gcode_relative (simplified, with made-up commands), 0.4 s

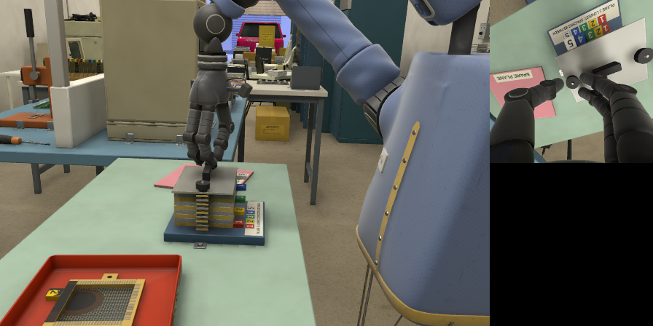R 518 -56 130, 0 0 -100, 47 88 0, 26, tips 0 -25 176, 15 24 178, -15 24 178. Base. Camera 455 829 379, -1 -96 -29, -100 0 3

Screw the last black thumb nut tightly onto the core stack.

G91 G1 X1.3 Y-0.3 Z-0.5 A0.1 B-0.3 C41.8 S26.5
